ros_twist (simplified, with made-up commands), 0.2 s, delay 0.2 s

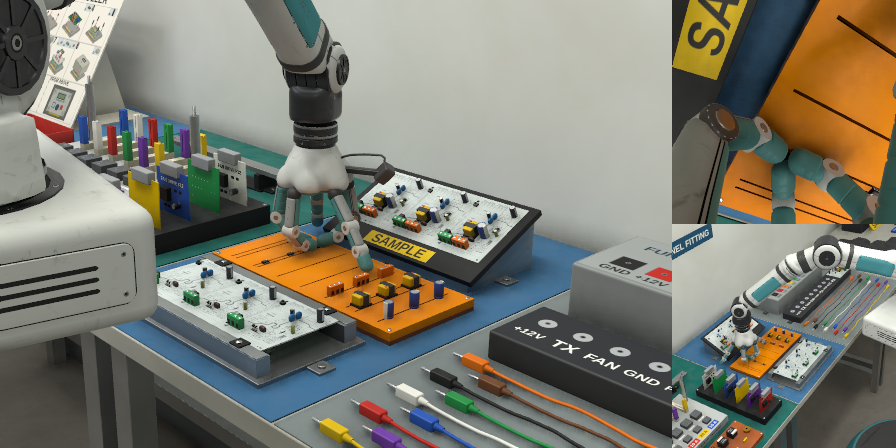R 594 419 1, 0 0 -100, -97 25 0, 6, tips 0 -10 132, 111 -37 131, 8 8 133, -7 9 132, -101 -32 140. Base. Camera -56 -691 488, 50 80 -33, 85 -52 1

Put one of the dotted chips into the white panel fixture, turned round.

twist: {linear: {x: -0.001, y: 0.000, z: 0.013}, angular: {x: -0.01, y: 0.01, z: 0.12}}
gripper: {position: 0.002}
thumb: {thumb_x: 0.000, thumb_y: 0.000, thumb_z: 0.000}
index: {index_x: 0.000, index_y: 0.000, index_z: 0.000}
middle: {middle_x: 0.000, middle_y: 0.000, middle_z: 0.000}
ring: {ring_x: 0.000, ring_y: 0.000, ring_z: 0.000}
little: {little_x: -0.006, little_y: -0.002, little_z: -0.007}
cmd_vel: {linear: {x: 0.000, y: 0.000}, angular: {z: 0.00}}
